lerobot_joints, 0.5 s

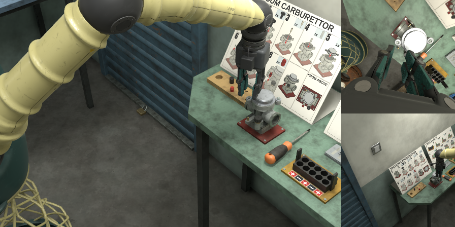R joints 141 20 19 90 -32 -60 -17, 813 -257 176, -1 0 -100, 62 -79 0, 28. Torso joints 512. Camera 175 -1190 1051, 29 70 -65, 90 -42 -5
{"j1.pos": 141.2, "j2.pos": 20.2, "j3.pos": 19.2, "j4.pos": 89.8, "j5.pos": -32.1, "j6.pos": -60.4, "j7.pos": -17.4, "grip.pos": 25, "t1.pos": 511.5}

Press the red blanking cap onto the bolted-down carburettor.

{"j1.pos": 131.7, "j2.pos": 18.9, "j3.pos": 33.4, "j4.pos": 86.5, "j5.pos": -41.8, "j6.pos": -62.8, "j7.pos": -54.9, "grip.pos": 25, "t1.pos": 511.8}
